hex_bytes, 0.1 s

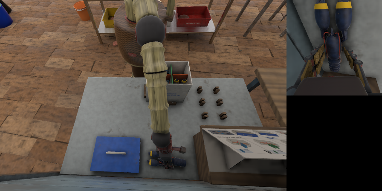R 122 827 31, 24 93 -27, 15 24 96, 61. Base. Camera 821, -3 88 48, 100 4 0

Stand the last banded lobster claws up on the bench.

800800800800800800BB0800800800
